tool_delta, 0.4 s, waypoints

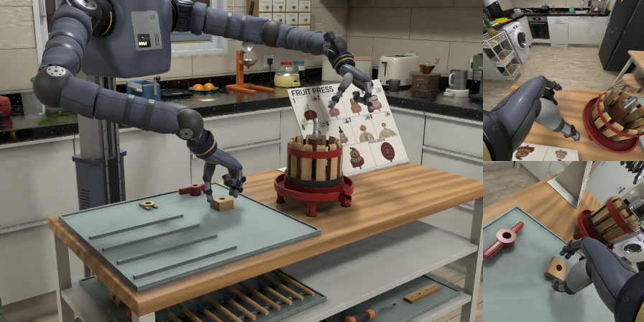R -49 453 1312, -1 100 0, 81 0 59, 56, tips 15 11 124, 24 82 126, 6 82 125, -10 40 66, -22 39 60. L 308 262 1503, -29 82 -49, -86 0 51, 70, tips 15 12 123, 15 -103 125, 6 -44 74, -10 -40 66, -21 -39 59. Base. Camera 499, 0 27 96, 100 0 0

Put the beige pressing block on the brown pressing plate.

R500500515500500500499t500501500i500500500m500500500r500500500l500500500 L500500500500500500501t500500500i500497499m500500500r500500499l499500499
